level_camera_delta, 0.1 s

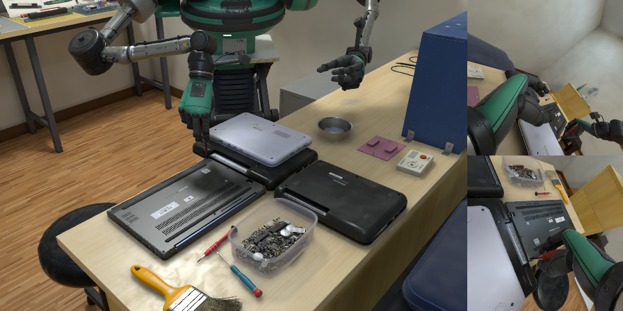R -84 493 933, -2 99 15, -17 14 -98, 9, tips 15 33 124, 24 59 125, 5 56 124, -10 43 56, -22 42 51. L 239 377 1042, -89 2 -46, -46 3 89, 42, tips 15 -18 124, 23 -75 126, 6 -75 125, -10 -40 66, -21 -39 60. Base. Camera 584, -1 51 86, 100 2 0

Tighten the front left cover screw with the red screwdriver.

R500498500500500500491t501517494i498493497m500494497r500500500l500500500 L500500500500500500501t500500500m500500500r500500500l500500500 B500500500
